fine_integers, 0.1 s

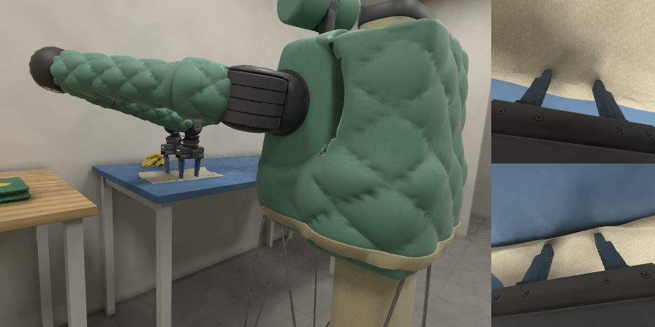R 776 32 817, -9 0 -100, 1 -100 0, 65. L 653 35 817, 8 0 -100, 0 -100 0, 65. Base. Camera -346 670 1040, 71 -69 -14, -69 -72 4
77587,3163,81712,-31362,-92,1437,6464,65321,3532,81703,31374,28,1316,6475,0,0,0

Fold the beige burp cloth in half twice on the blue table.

77600,3201,81444,-31366,-92,1429,6464,65308,3553,81469,31377,29,1332,6475,1,-2,0
